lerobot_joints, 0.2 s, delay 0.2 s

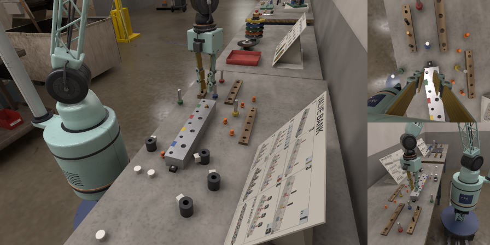R joints 53 19 130 -1 31 -37, 349 -436 125, 0 -1 -100, -26 -96 1, 31. Torso joints 37. Base. Camera -502 -730 582, 73 36 -59, 40 -92 -7
{"j1.pos": 53.5, "j2.pos": 19.3, "j3.pos": 129.7, "j4.pos": -1.1, "j5.pos": 30.5, "j6.pos": -37.3, "grip.pos": 17, "t1.pos": 37.3, "forward.pos": 0.0, "left.pos": 0.0, "turn_left.pos": 0.0}

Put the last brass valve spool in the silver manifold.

{"j1.pos": 42.8, "j2.pos": 21.7, "j3.pos": 124.7, "j4.pos": 0.1, "j5.pos": 33.5, "j6.pos": -27.8, "grip.pos": 17, "t1.pos": 37.2, "forward.pos": 0.1, "left.pos": 0.1, "turn_left.pos": 0.0}
